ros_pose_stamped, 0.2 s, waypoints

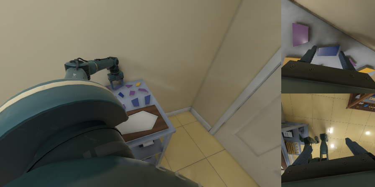R 320 -266 296, 0 0 -100, 0 -100 0, 110. L 347 706 21, 0 0 -100, 100 -9 0, 74. Base. Head 52 40. Camera 82 67 502, 48 60 -64, 78 -62 0
right_pose: {position: {x: 0.3198, y: -0.2662, z: 0.2960}, orientation: {x: -1.000, y: 0.000, z: 0.000, w: 0.001}}
right_gripper: {position: 0.1100}
left_pose: {position: {x: 0.3474, y: 0.7058, z: 0.0206}, orientation: {x: 0.738, y: 0.674, z: 0.001, w: 0.001}}
left_gripper: {position: 0.0738}
base: {forward: 0.0000, left: 0.0000, turn_left: 0.000}
head: {pan: 0.901, tilt: 0.699}

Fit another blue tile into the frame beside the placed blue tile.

left_pose: {position: {x: 0.3474, y: 0.7057, z: 0.0207}, orientation: {x: 0.741, y: 0.672, z: 0.001, w: 0.001}}
left_gripper: {position: 0.0515}
base: {forward: -0.0001, left: 0.0000, turn_left: 0.000}
